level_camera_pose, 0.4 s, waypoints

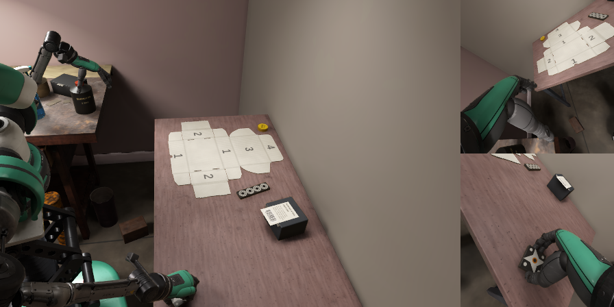R -93 930 480, 0 100 2, 78 -1 63, 49, tips 16 13 125, 24 77 126, 7 77 126, -10 43 56, -22 42 51. L -515 646 1189, 0 100 0, -89 0 -45, 96, tips 15 12 123, 21 -106 124, 4 -106 125, -13 -107 122, -28 -104 102. Base. Camera 1805, 4 63 78, 100 -6 0
R477732370500600502578499563049t500500500i500500500m500500500r500500500l500500500 L371662547500600500411500455096t500500500i500500500m500500500r500500500l500500500 B500500500

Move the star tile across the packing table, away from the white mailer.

R477733370500600502577499563040t500503500i500499500m500499499r500499500
